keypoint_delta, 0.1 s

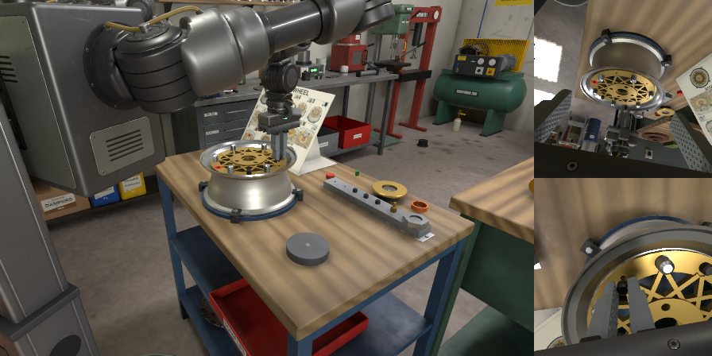R 31 324 836, 0 100 0, -78 0 -62, 12. L -269 171 1073, 44 77 -46, 72 0 69, 110. Base. Camera 477, 0 43 90, 100 1 0

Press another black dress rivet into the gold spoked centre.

R500505499490500493509499508 L500500500 B500500500
